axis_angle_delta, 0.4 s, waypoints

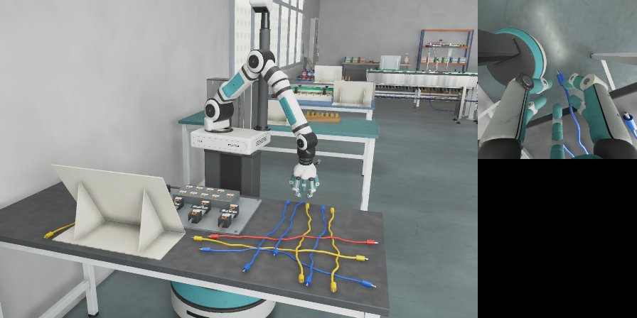R 170 485 846, -17 -5 -98, 95 26 -18, 41, tips 0 -28 147, 27 -9 147, 17 24 147, -17 23 146, -27 -9 146. Base. Camera 1813 920 1499, -87 -40 -29, -42 91 1

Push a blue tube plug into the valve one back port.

position: -0.8 0.9 -3.6; rotation: -0.03 0.21 -0.98 8.0; gripper: 4.1; thumb: 0.0 0.0 0.0; index: 0.0 0.0 0.0; middle: 0.0 0.0 0.0; ring: 0.0 0.0 0.0; little: 0.1 0.0 0.0
